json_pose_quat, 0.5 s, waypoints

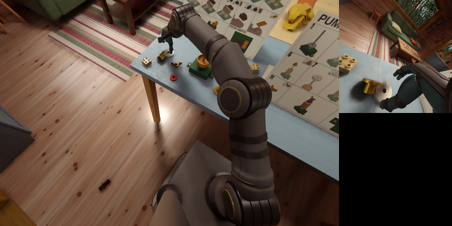R 436 514 828, 0 0 -100, 56 83 0, 62, tips 13 2 104, 20 77 105, 5 77 105. Base. Head 35 66. Camera -12 194 1314, 33 23 -91, 57 -82 0
{"arm": {"position": [0.436, 0.514, 0.828], "rotation": [0.001, -0.292, -0.956, -0.001], "gripper": 0.062, "thumb": [0.013, 0.002, 0.104], "index": [0.020, 0.077, 0.105], "middle": [0.005, 0.077, 0.105]}, "base": [0.000, 0.000, 0.000], "head": [0.611, 1.151]}

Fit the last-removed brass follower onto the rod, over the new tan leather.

{"arm": {"position": [0.437, 0.513, 0.800], "rotation": [0.003, -0.294, -0.956, -0.002], "gripper": 0.063, "thumb": [0.013, 0.002, 0.105], "index": [0.020, 0.077, 0.106]}, "base": [0.000, 0.000, -0.001]}
